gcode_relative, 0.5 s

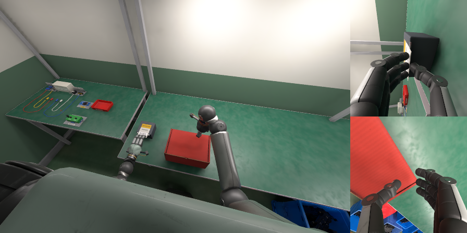R 532 -70 945, 20 -8 -98, 88 -42 22, 30, tips 0 -25 145, 23 22 146, 0 23 146, -23 23 146. L 469 341 810, 98 3 -18, -18 0 -98, 0, tips 0 11 145, 23 -8 146, 0 -6 147, -23 -6 147. Base. Head 12 52. Camera 127 18 1581, 60 13 -79, 21 -98 0

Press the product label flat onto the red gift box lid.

T1 G91 G1 X0.0 Y0.0 Z0.0 A0.0 B0.0 C0.0 S30.2
T2 G91 G1 X0.6 Y-0.3 Z17.3 A0.0 B0.0 C0.0 S0.4
T2 M100 (thumb) 0.0 -5.9 -3.2
T2 M100 (index) 0.0 3.0 -1.1
T2 M100 (middle) 0.0 5.0 -1.9
T2 M100 (ring) 0.0 4.8 -2.0
